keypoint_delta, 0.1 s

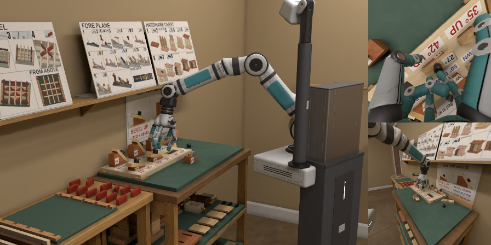R -107 556 2012, -16 96 -22, -85 -2 53, 43, tips 0 -39 147, 109 -35 131, 14 20 146, -15 20 147, 20 6 93. Base. Camera 1473, 0 22 98, 100 0 0

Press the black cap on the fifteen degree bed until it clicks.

R499509498505500498498501503t500500499i502499498m500500500r500500500l500500500 B500500500
